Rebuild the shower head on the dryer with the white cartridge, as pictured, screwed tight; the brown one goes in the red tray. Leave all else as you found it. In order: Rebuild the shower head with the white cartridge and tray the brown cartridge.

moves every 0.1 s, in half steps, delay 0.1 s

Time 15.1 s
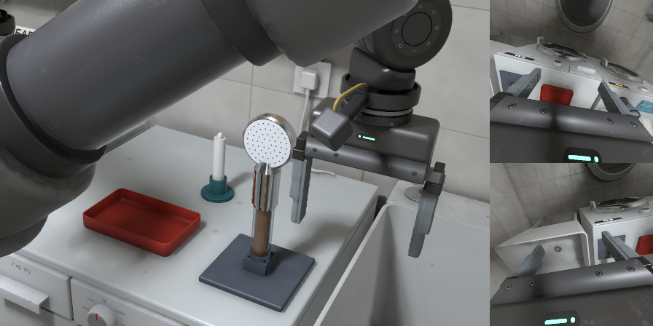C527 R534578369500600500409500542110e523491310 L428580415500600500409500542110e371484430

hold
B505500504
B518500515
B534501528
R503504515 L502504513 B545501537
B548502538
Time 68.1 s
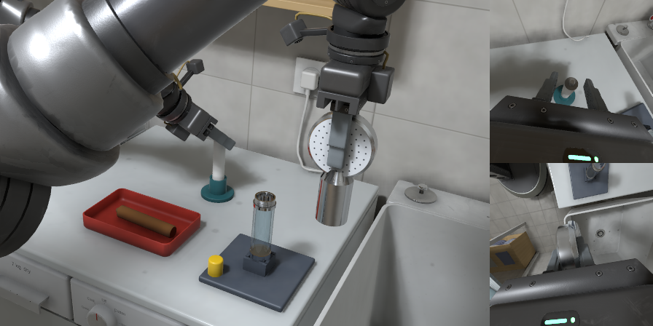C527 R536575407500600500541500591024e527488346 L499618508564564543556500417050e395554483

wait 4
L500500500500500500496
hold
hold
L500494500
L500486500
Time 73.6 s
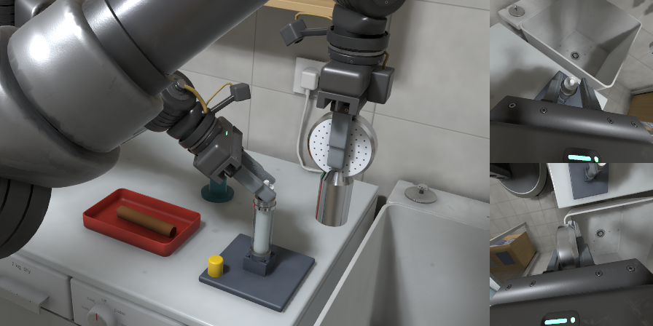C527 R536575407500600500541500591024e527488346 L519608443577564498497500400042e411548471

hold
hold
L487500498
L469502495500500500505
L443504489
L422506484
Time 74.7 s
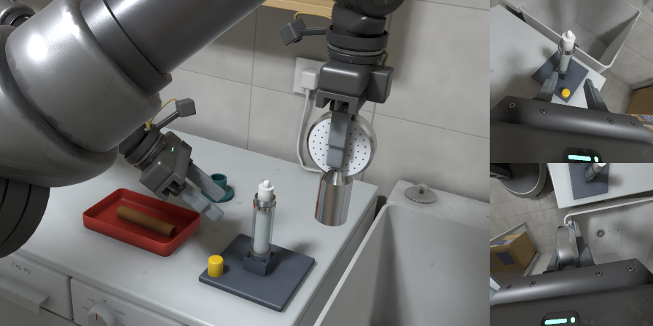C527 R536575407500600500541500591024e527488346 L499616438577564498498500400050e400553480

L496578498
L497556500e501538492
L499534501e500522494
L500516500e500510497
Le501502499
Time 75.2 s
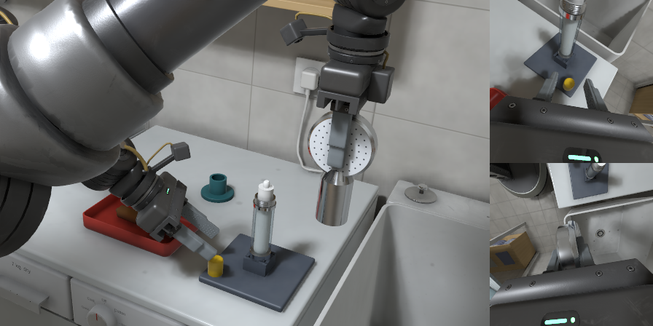C527 R536575407500600500541500591024e527488346 L498632438577564498497500400050e399564479

L500502500
hold
hold
hold
hold
L501504499
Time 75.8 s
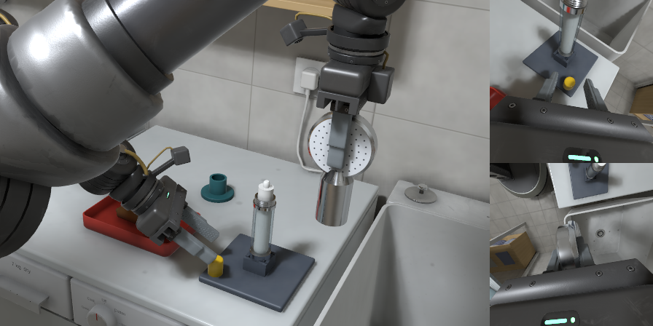C527 R536575407500600500541500591024e527488346 L498633438577564498497500400050e399565479

L503510500
L506518500
L508526501
L508532501
L507530499
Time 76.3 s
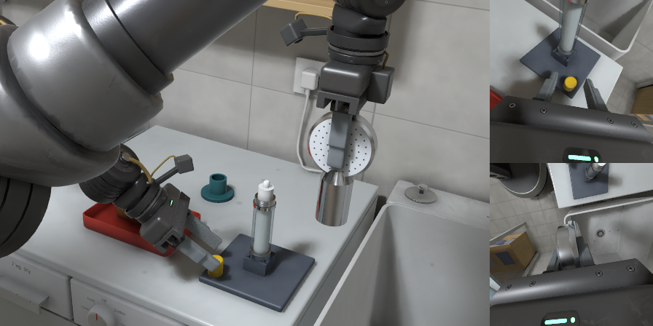C527 R536575407500600500541500591024e527488346 L500638438577564498497500400050e400567478

L506522500
L504514499
L503506500
L500502500
hold
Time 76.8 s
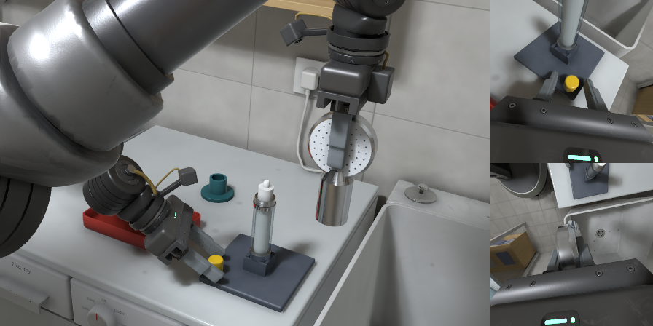C527 R536575407500600500541500591024e527488346 L501642438577564498497500400050e401571476

L500500500500500500471
hold
hold
hold
hold
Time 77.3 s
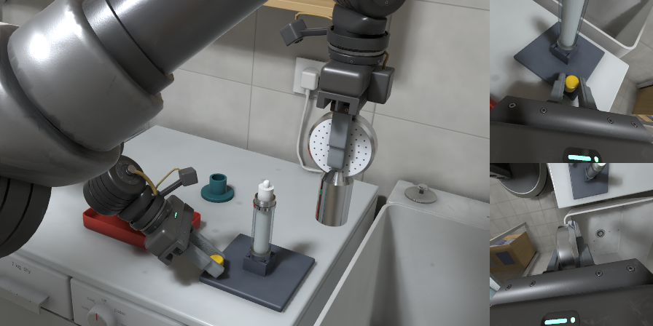C527 R536575407500600500541500591024e527488346 L501642438577564498497500400024e401571476

hold
L499492501500500500497
L499482501500500500497
L500462500500500500497
L501442499500500500497
L503420500
L503404500
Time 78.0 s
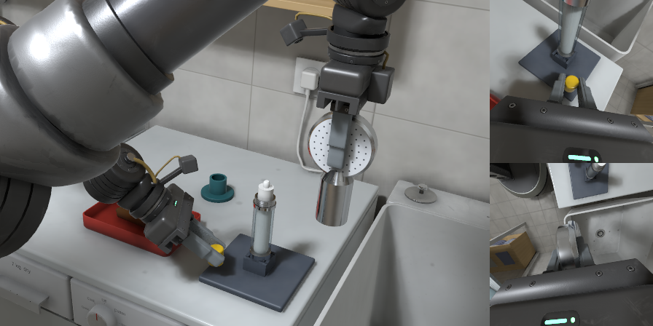C527 R536575407500600500541500591024e527488346 L501635438577564498497500400024e401567477

L504396502
L506394500
L510398502e507422499
L514406504e506426495
L528422507e515440487
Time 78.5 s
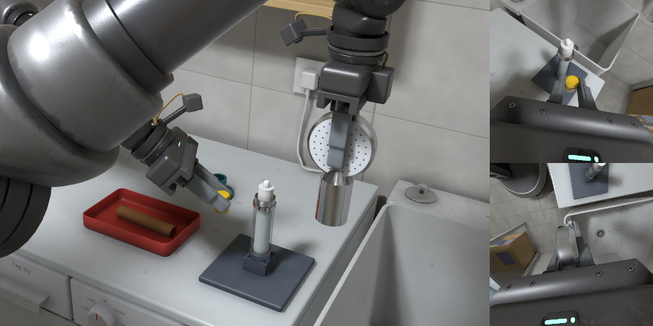C527 R536575407500600500541500591024e527488346 L502612439577564498497500400024e401548479

L543444510
L557470513
L563490519
L554502516
L536508511
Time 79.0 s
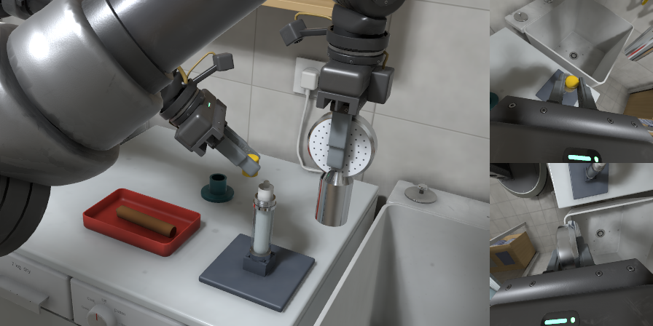C527 R536575407500600500541500591024e527488346 L514597442576565498497500400024e407540474

L517508504
L504506502
L500504500
hold
hold
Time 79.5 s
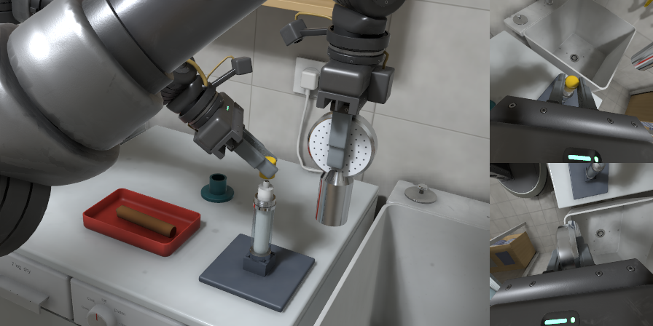C527 R536575407500600500541500591024e527488346 L519598443576564498497500400024e410542471

hold
L497502500
hold
L499506501
L500508500
L500514500
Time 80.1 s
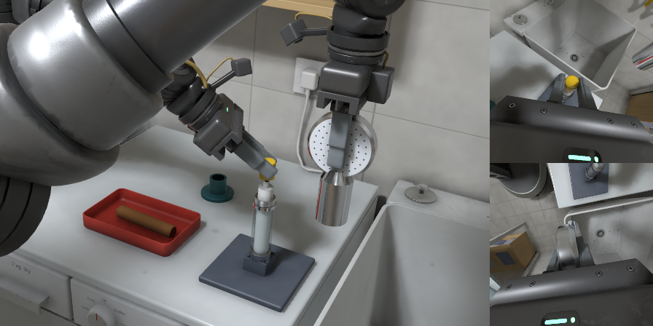C527 R536575407500600500541500591024e527488346 L519599443576564498497500400024e410542471

L499514499
L499514499
L500510500
L500508500
L500506500
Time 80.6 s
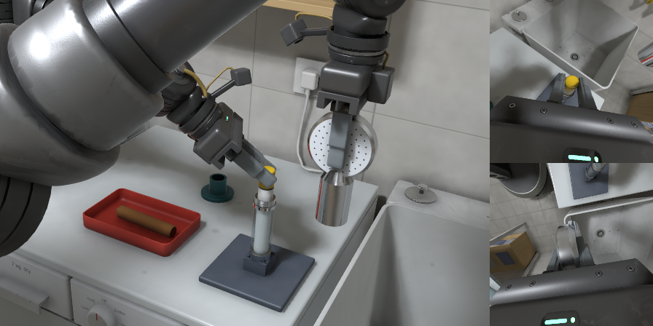C527 R536575407500600500541500591024e527488346 L519603443577564498497500400024e410544471

hold
hold
L497502500500500500526
hold
hold
hold
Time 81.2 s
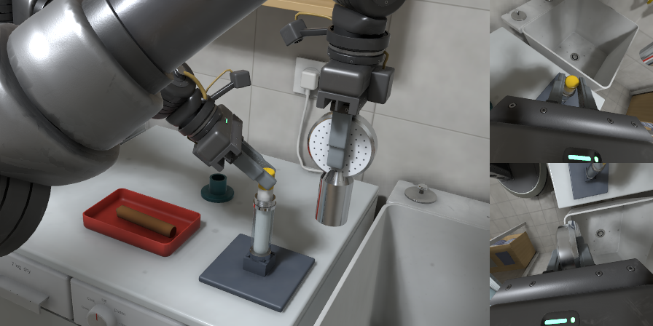C527 R536575407500600500541500591024e527488346 L519604443577564498497500400032e410545471

hold
hold
hold
L494496500
L490490501
L479482503
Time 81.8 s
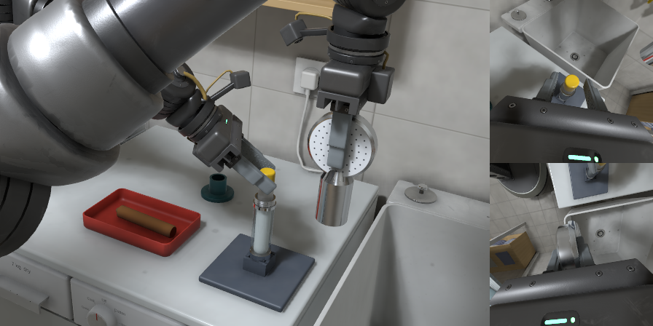C527 R536575407500600500541500591024e527488346 L519604443577564498497500400050e410545471

L470476502
L464474502
L466476504
L473482503
L483486502
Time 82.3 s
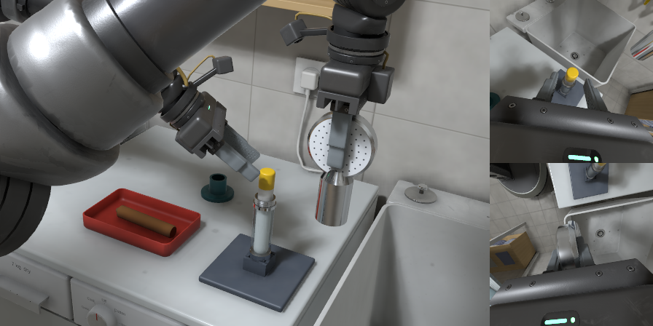C527 R536575407500600500541500591024e527488346 L512598444577564498497500400050e405541476

hold
hold
hold
B500500505
B500500518
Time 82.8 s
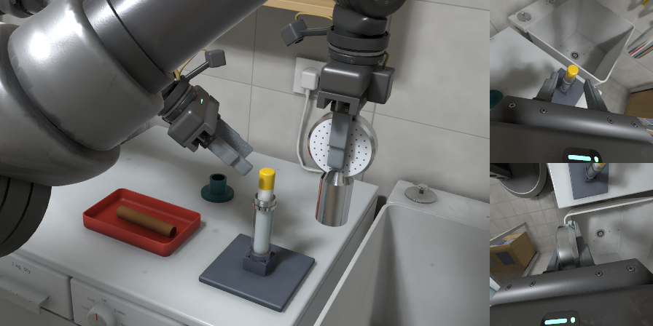C527 R536575407500600500541500591024e527488346 L510597444577564498497500400050e403540477

L497500503 B500500537
R497498505 B500500553
R493498508 B500500562
B500500563
L497498499 B500500556
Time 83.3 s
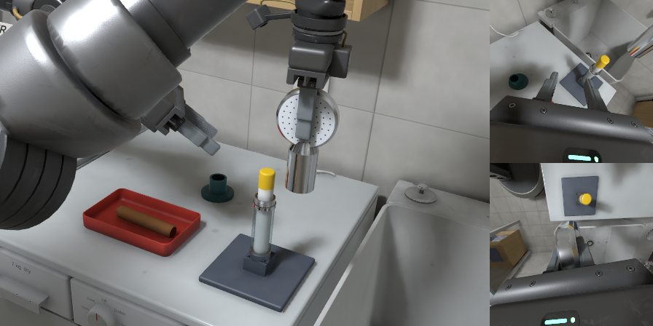C527 R525576430500600500526500597024e527488366 L493597463576564510514500401050e386540478

B500500541
B500500522
R504500495 L504500495
R506500495
L504500498
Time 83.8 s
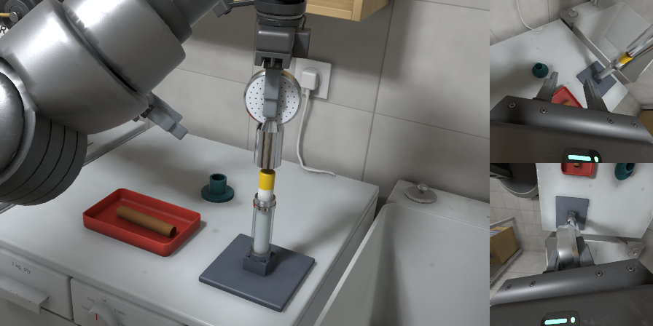C527 R517575444500600500516500599024e524488383 L481597472574564518524500403050e370540476

hold
hold
hold
hold
hold
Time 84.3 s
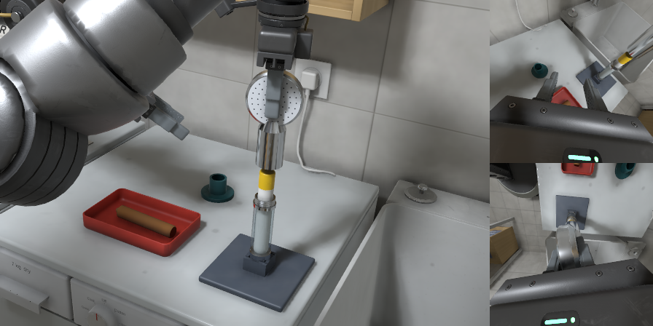C527 R517575443500600500516500599024e525488383 L482596472574564518524500403050e371540476

R500502500500506500500
R498504501500512500500
R496512502500518500500
R496522500500520500500
R497534499500522500500
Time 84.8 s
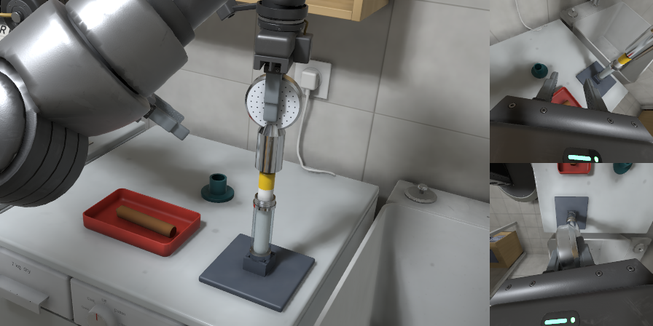C527 R517577443500600500526500597024e525489383 L482596472574564518524500403050e371540476

R498540501500520500500
R500540500500516500500
R498534501500512500500
R498522501502508499500
R499514498
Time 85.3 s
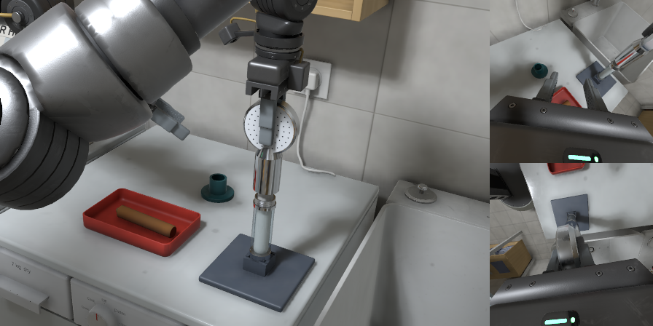C527 R517587444500600500540500592024e528494386 L482597472574564518524500403050e371540476

R499506498500502500500
hold
hold
hold
hold
R500500500
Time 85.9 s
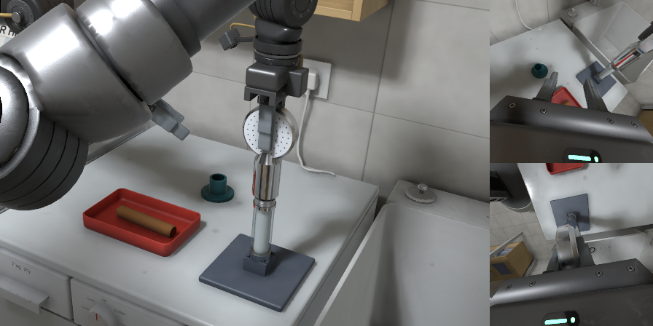C527 R517588443500600500541500591024e528495386 L482597472574564518524500403050e371540476

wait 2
R500500500
R498504501
R498506501
R499510498
R499512498
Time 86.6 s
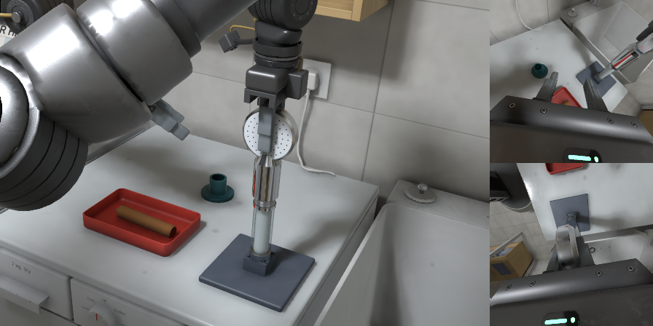C527 R517590444500600500541500591024e528495387 L482596472574564518524500403050e371540476

R500510500
R500508500
R500508500
hold
hold
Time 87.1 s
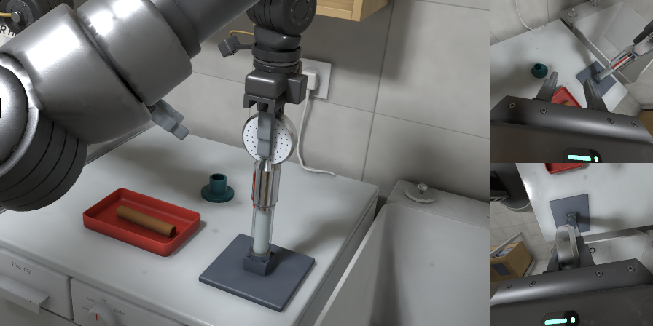C527 R517591444500600500541500591024e529496388 L482596472574564518524500403050e371540476

hold
R500508500500522500500
R500508500500548500500e511516499
R500508500501580502500
R502508499501602502500
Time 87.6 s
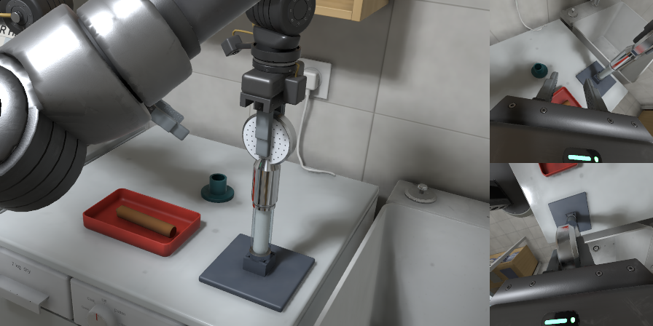C527 R517591444501600500554500584024e529497388 L482596472574564518524500403050e371540476

R502508499501612502500
R500508500500614500500
R500508500500614500500e513520500
R500508500500616500500
R502508499501616502500
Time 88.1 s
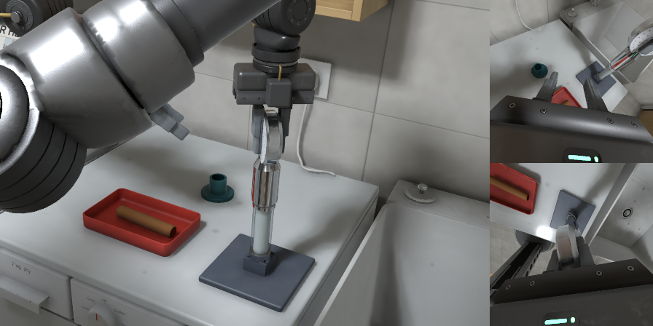C527 R517591444501600500600499505024e531500387 L482596472574564518524500403050e371540476

R502506499501616502500
R500506500501614502500e511518499
R500506500500614500500
R500506500501616502500
R500506500501616502500e501500497
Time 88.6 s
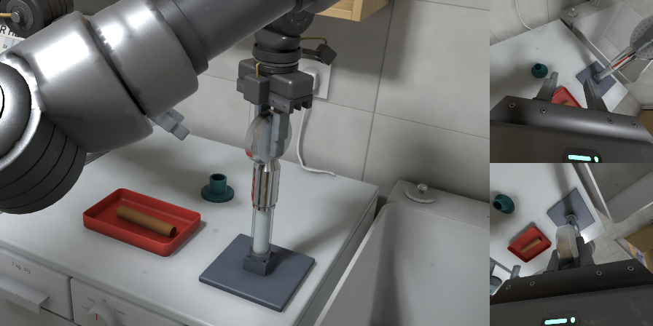C527 R517591443501600500557500418024e533503387 L482596472574564518524500403050e371540476

R500506500501614502500
R498506501500616500500
R498506501500616500500
R500504500501614502500e500500500
R502504499501614502500
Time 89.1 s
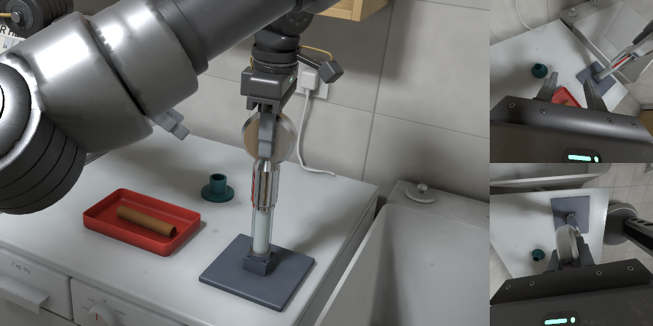C527 R517591443501600500460500408024e533503387 L482596472574564518524500403050e371540476

R500504500501614502500
R500504500501616502500
R500504500500612500500
R500504500500592500500e497494499
R500504500500568500540
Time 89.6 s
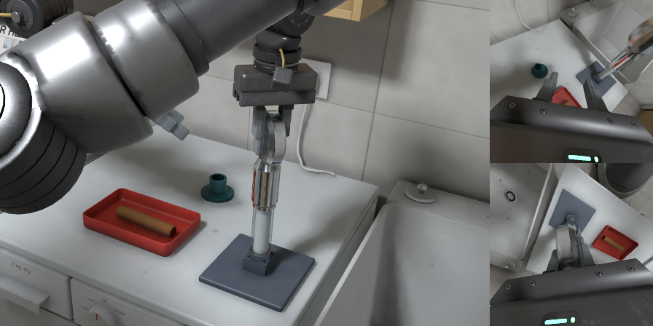C527 R517592443500600500401500484024e534504387 L482596472574564518524500403050e371540476

R500504500500538500540
R500504500500516500540
R500504500500504500540
R500500500500502500540
R498498501500500500540
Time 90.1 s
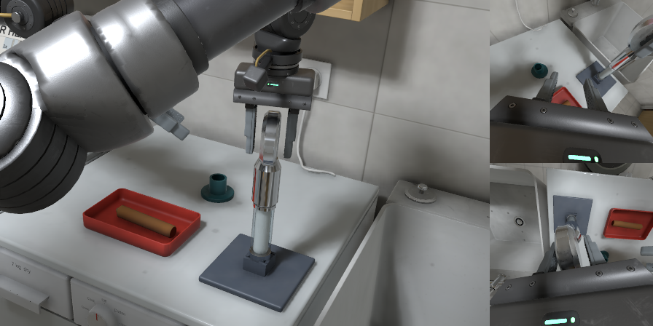C527 R517592443500600500401500516047e533503387 L482597472574564518524500403050e371540476

R498498501500500500530
hold
hold
hold
R499500498500494500500
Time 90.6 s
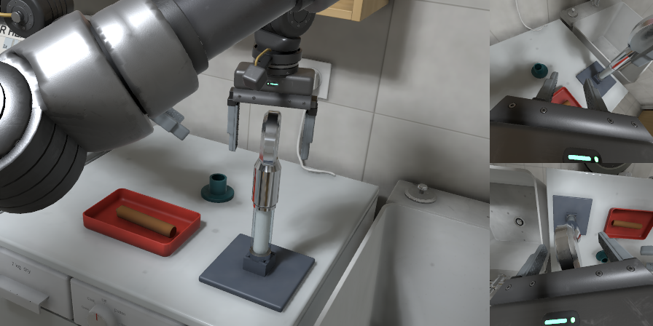C527 R517592444500600500401500516098e533503387 L482596472574564518524500403050e371540476

R499500498500470500500
R500500500500440500500
R500500500500412500500
R500500500500396500500
R498498501500386500500
